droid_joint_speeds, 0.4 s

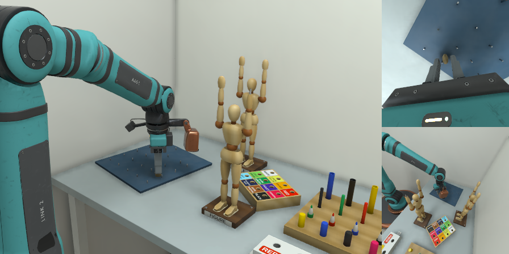R joints -18 -3 121 0 62 60, 558 160 40, 0 0 -100, 67 74 0, 26. Camera -200 -627 577, 71 61 -34, 66 -75 2

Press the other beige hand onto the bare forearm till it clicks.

[0.00, 0.01, 0.01, 0.00, -0.02, 0.00, 0.76]
